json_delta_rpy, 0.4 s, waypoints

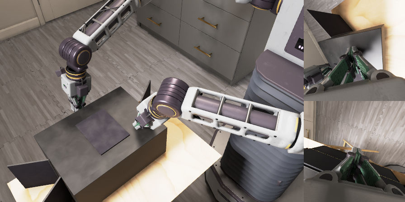R 714 -492 774, 21 -1 -98, -98 0 -21, 0. L 604 -260 830, 2 -50 -86, -4 86 -50, 0. Camera 913 151 1489, -44 -51 -74, -76 66 -1

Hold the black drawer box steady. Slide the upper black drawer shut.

{"right": {"position": {"x": 0.3, "y": 4.9, "z": 0.0}, "rotation": {"roll": 0.1, "pitch": 0.1, "yaw": 0.1}}, "left": {"position": {"x": 0.0, "y": -0.3, "z": -3.5}, "rotation": {"roll": 0.2, "pitch": 0.1, "yaw": 0.0}}}
